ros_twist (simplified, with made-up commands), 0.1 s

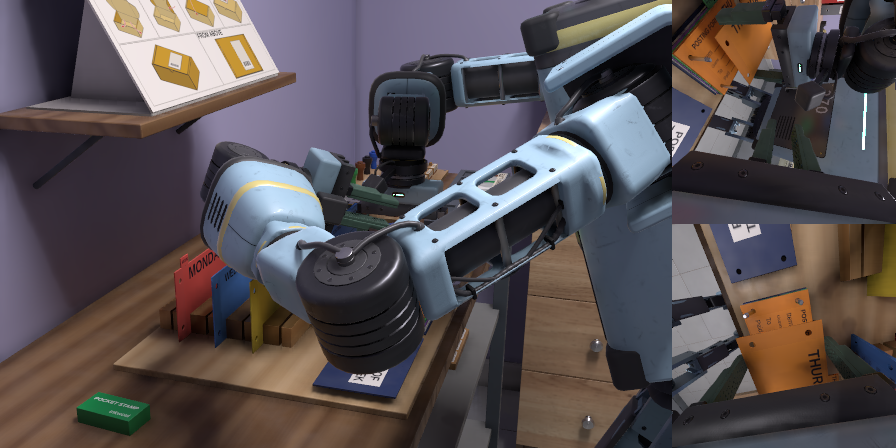R 336 5 944, 0 0 -100, 100 0 0, 104. L 331 129 1054, -70 -64 -32, -32 -12 94, 22. Base. Camera 73 1080 1357, 31 -90 -31, -95 -32 0

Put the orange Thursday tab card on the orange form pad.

right_twist: {linear: {x: -0.003, y: 0.073, z: -0.009}, angular: {x: 0.00, y: 0.00, z: 0.00}}
right_gripper: {position: 0.094}
left_twist: {linear: {x: 0.000, y: 0.000, z: 0.000}, angular: {x: 0.00, y: 0.00, z: 0.00}}
left_gripper: {position: 0.022}
cmd_vel: {linear: {x: 0.000, y: 0.000}, angular: {z: 0.00}}
